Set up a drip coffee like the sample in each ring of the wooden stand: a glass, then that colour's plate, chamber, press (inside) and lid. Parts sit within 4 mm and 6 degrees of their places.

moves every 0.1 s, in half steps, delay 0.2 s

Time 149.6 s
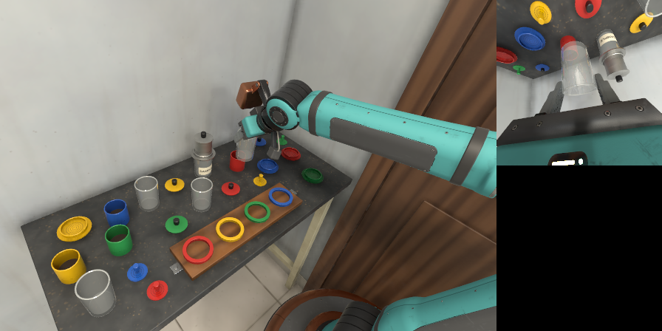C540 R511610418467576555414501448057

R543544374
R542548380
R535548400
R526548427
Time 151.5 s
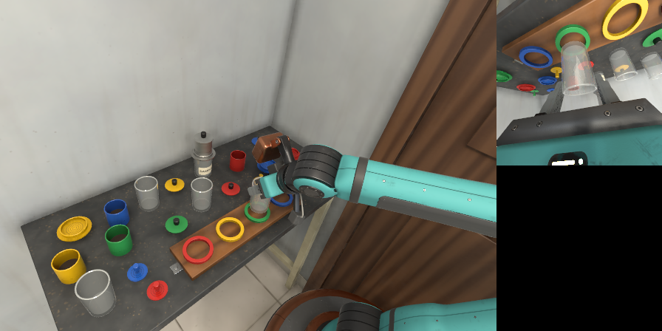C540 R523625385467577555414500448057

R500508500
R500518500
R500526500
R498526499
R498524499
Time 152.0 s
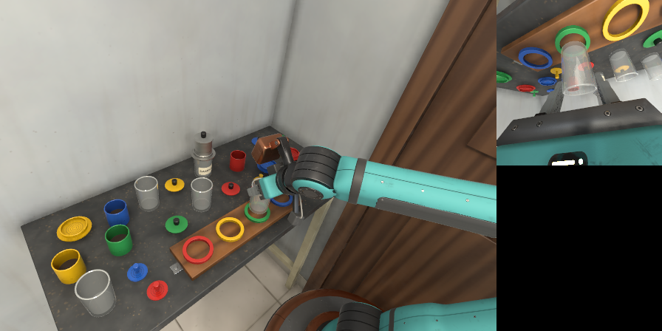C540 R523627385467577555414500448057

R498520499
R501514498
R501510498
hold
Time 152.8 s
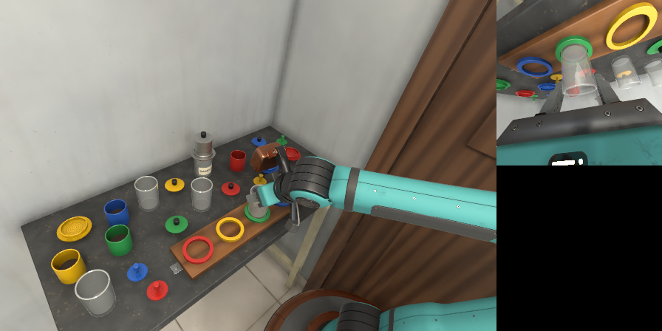C540 R522632385467577555414500448057

hold
hold
R499494497
R499474497
R498448499
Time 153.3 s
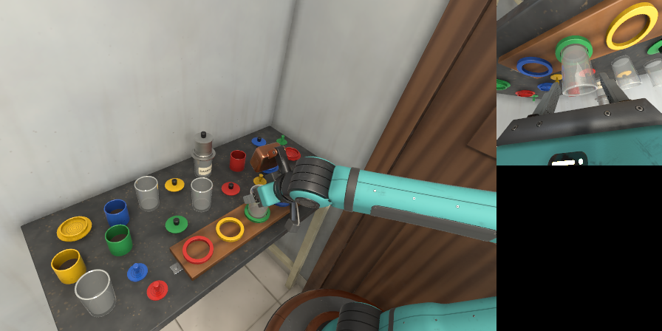C540 R522633386467577555414500448074

R491414499498500499500
R481392500497500498500
R458390500493500496500
R433402502490500494500
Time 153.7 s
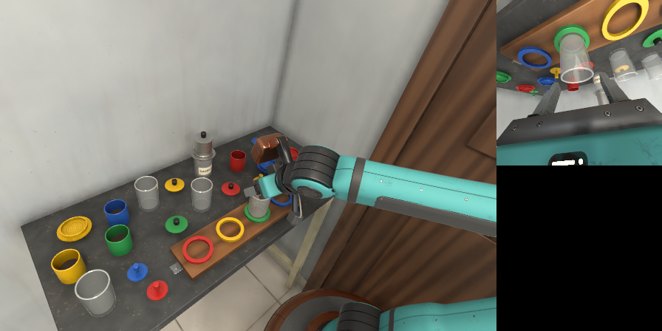C540 R522626386467577555414500448074

R403428502485500491500
R381454503479500488500
R367478504478500487500
R361494502476500485500
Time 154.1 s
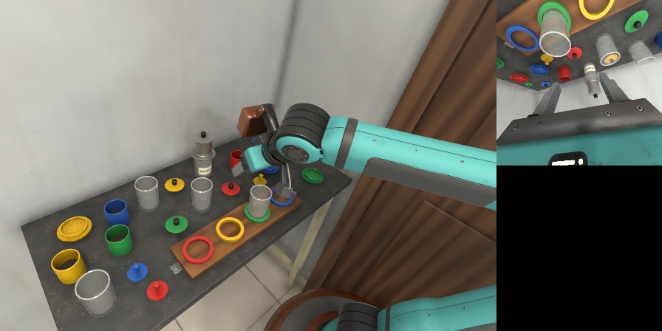C540 R511608386470581550414500448074

R359506501476500486500
R361514502475500487500
R361524502477500488500
R363530502477500488500
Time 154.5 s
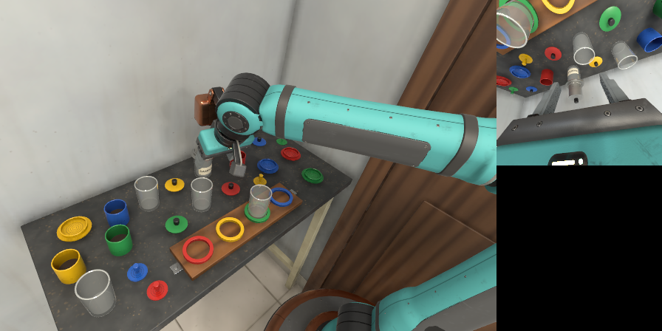C540 R488608387478590538414501448074

R363536502478500487500
R368542502478500487500
R375552502479500488500
R390560501480500490500
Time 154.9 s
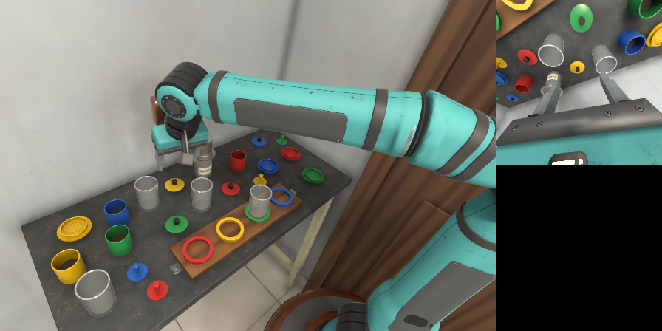C540 R465613387485595526414500449074

R420562501485500493500
R453556500490500497500
R481536500
hold
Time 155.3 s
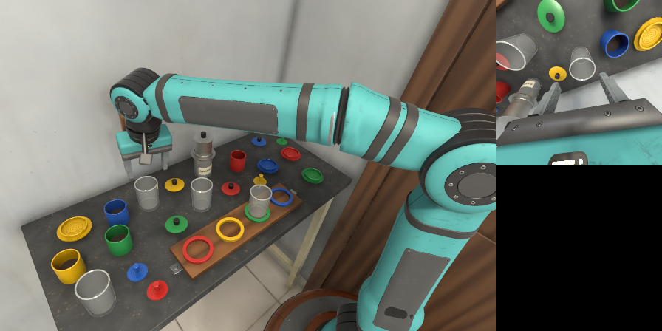C540 R448623388491598516414500449074

R501504498
hold
hold
hold
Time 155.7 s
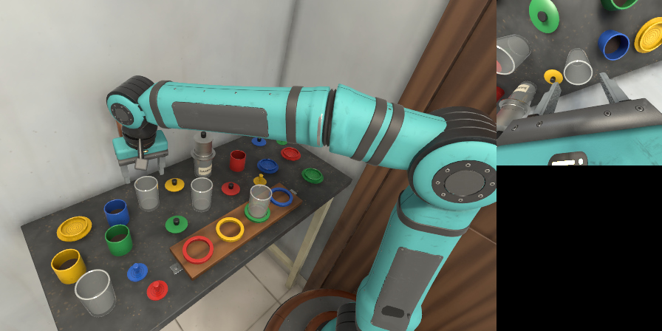C540 R446626387491598515414500449074

hold
hold
hold
R504496500
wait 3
R503518499
R503538499
R503552499
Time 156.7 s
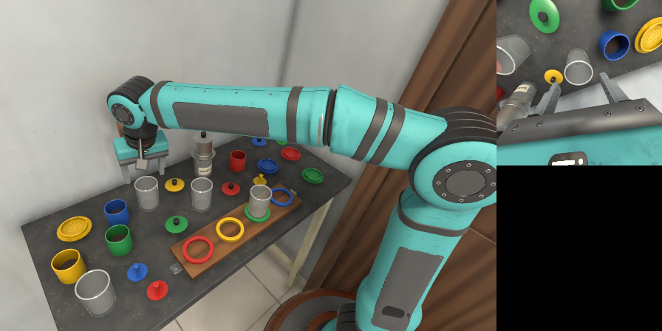C540 R447626387491598515414500449074

R503550499
R503540499
R503528499
hold
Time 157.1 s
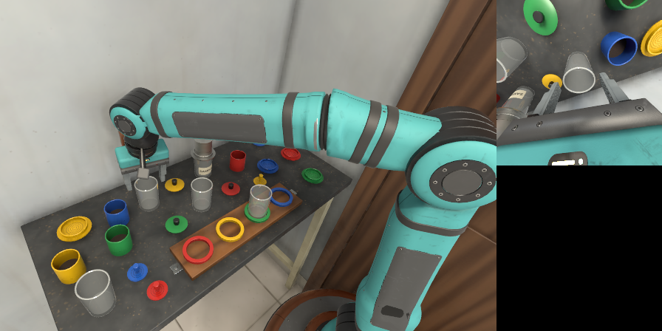C540 R447634387491598515414500449074

hold
hold
hold
hold
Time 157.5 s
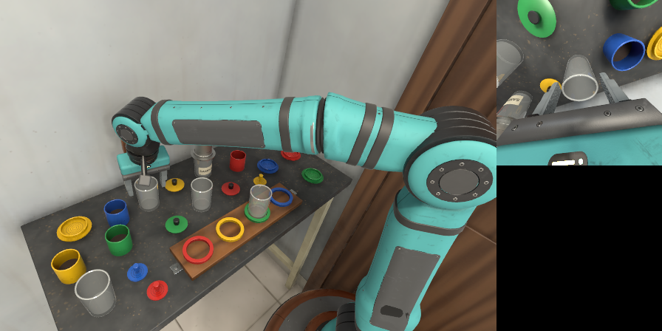C540 R447637387491598515414500449074

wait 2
R503498499500500500460
R503498499500500500460
R503498499500500500460
R503498499500500500490
R504486498500500500490
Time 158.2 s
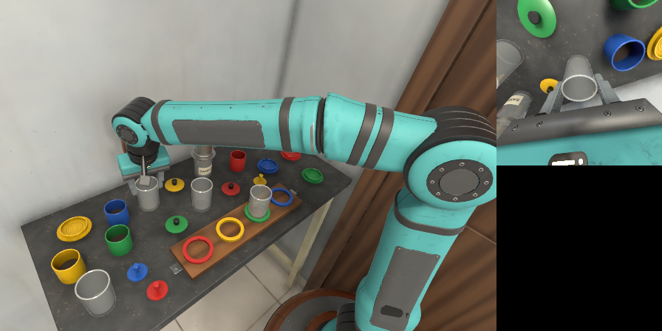C540 R447638387491598515414500449057

R505468496500500500490
R514450488
R531440472
R555444451
R577454430
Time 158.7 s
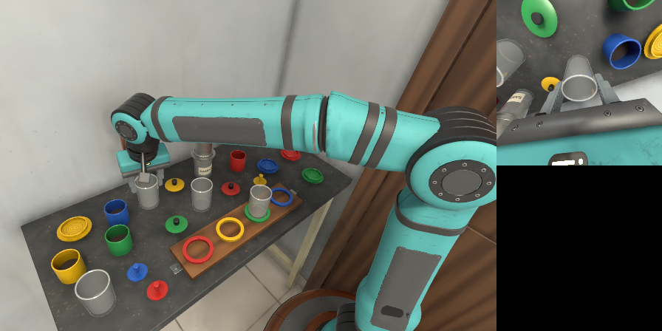C540 R447634387491598515414500449057

R594468417
R601476409
R603482405
R606482405
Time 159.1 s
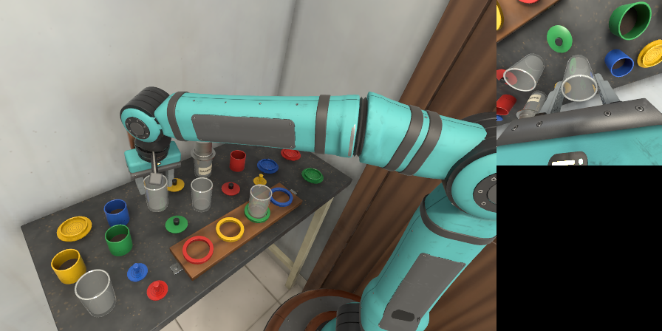C540 R458627377491598515414500449057

R603486406
R601488409
R586498423
R563510445
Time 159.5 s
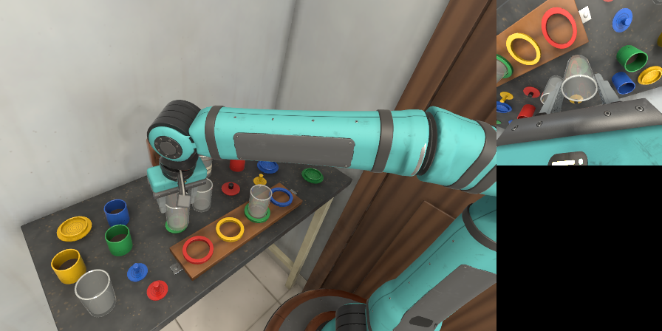C540 R474624362491598515414500449057

R538516467
hold
R507506492
hold
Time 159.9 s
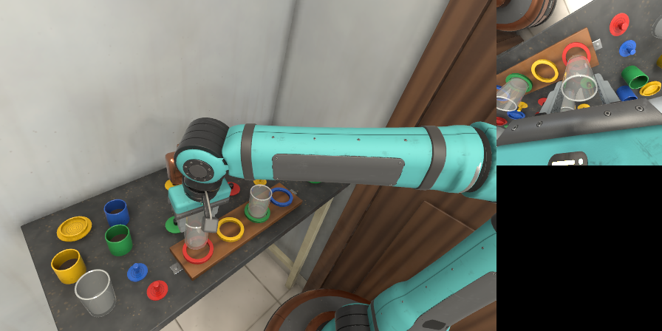C540 R485625352491598515414500449057

hold
R503496499
R503496499
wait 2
R503508499
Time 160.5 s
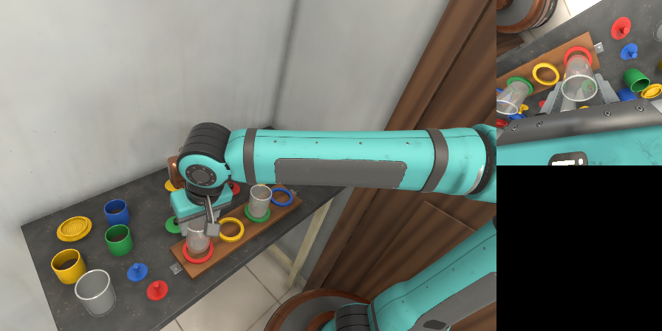C540 R486626351491598515414500449057

R503518499
R503524499
R503524499
R503522499
R503518499
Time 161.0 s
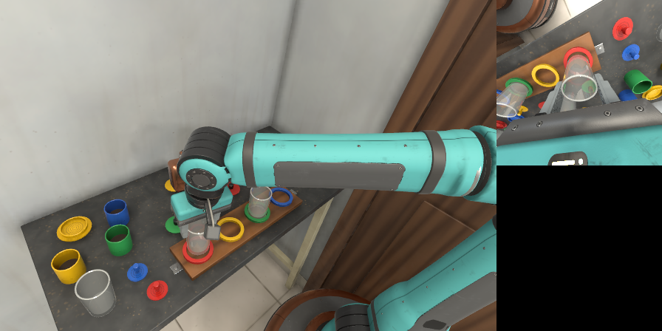C540 R486629351491598515414500449057

R501514498
R501508498
R501504498
hold
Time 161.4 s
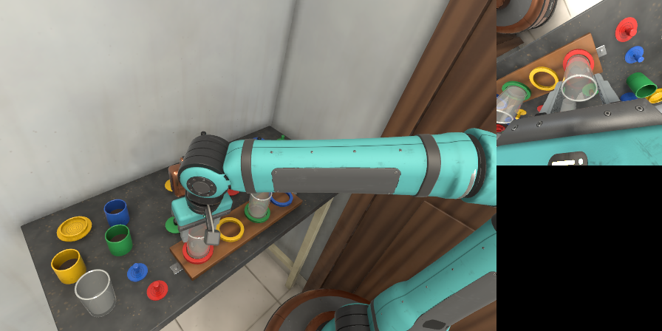C540 R486632351491598515414500449057

hold
hold
R503498499500500500517
hold
hold
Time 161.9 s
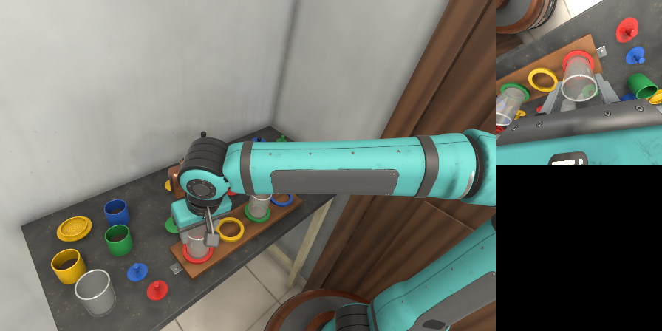C540 R486633351491598515414500449057

hold
R503494499
R503476499
R501452498
R494430494
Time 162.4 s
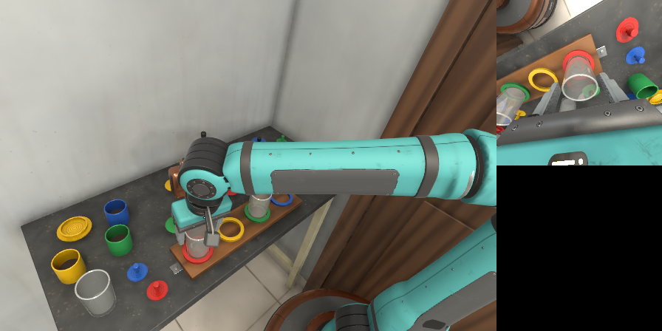C540 R486633351491598515414500449074

R487422487498498499500
R470428475497496498500
R453444462495494497500
R430466446493492496500
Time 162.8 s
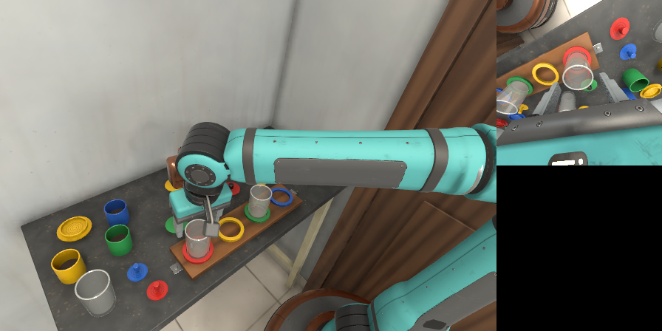C540 R485624350491598515414500448074

R410486432492490495500
R397502423490488494500
R394512418490488493500
R392516417488488492500
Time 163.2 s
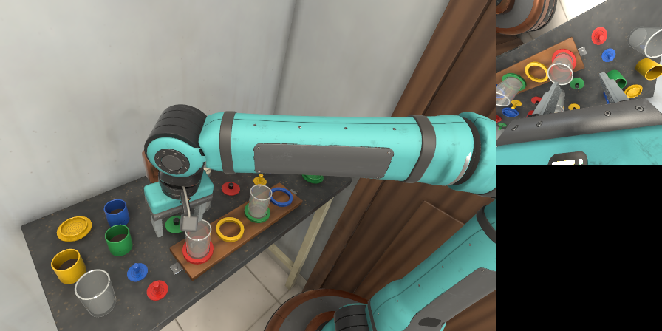C540 R475617343493599511416500445074

R393518416490488493500
R396522419489488495500
R403526423489488494500
R425530441491490495500
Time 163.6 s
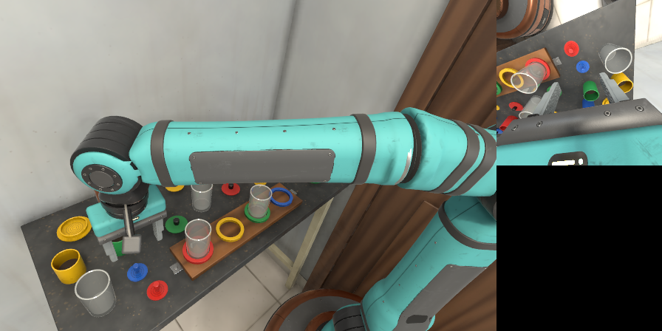C540 R457620330497600506420501439074

R450532459
R476522479
hold
R498502496
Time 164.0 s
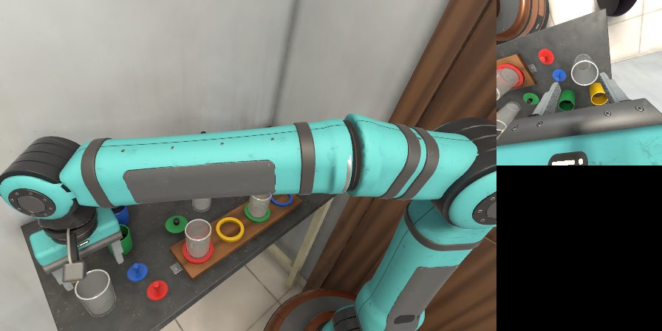C540 R443625319500600501424501435074

hold
hold
hold
hold
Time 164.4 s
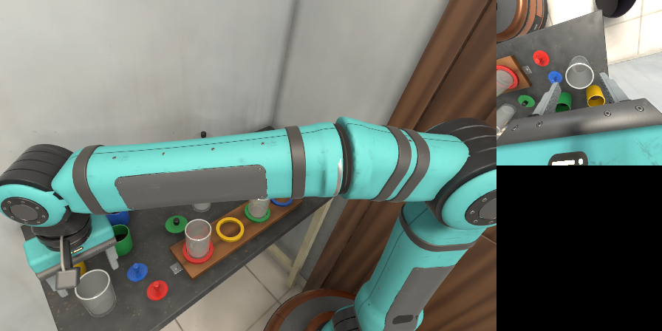C540 R442627318500600500424500435074

R503518500
R501540498
R501552498
R501550498
R503538500
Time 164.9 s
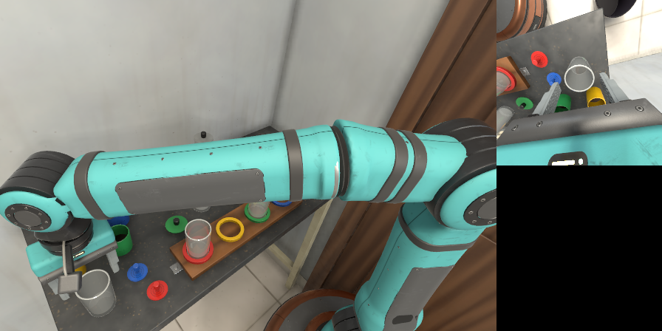C540 R442631318500600500424500435074

R504528498
hold
R503506500
R503500500
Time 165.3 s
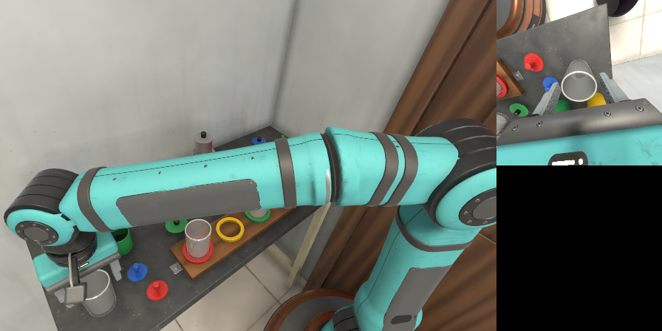C540 R442637318500600500424500435074

hold
hold
R503498500500500500460
R503498500500500500460
R503498500500500500460
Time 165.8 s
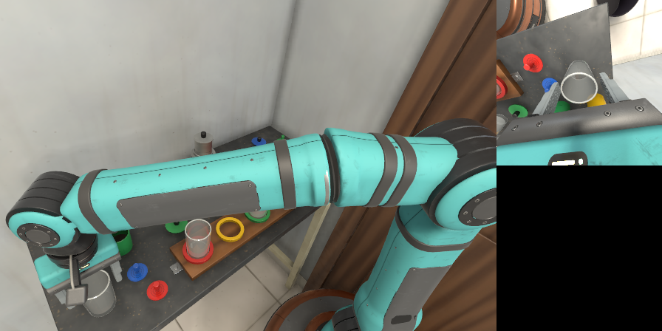C540 R442638318500600500424500435074

R501498498500500500490
R503494500500500500490
R503474500500500500490
R507450504
R522420514
